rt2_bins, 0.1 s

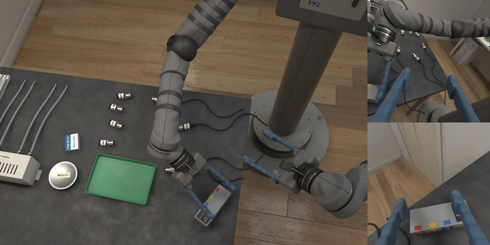R 690 -135 67, 26 77 -58, 94 -33 -1, 90. L 556 -72 229, -40 -79 -46, -92 31 25, 74. Camera 956 -63 1167, -38 -22 -90, -37 93 -7

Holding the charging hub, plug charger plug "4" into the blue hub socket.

0 128 128 128 128 128 128 70 141 124 122 125 145 153 103
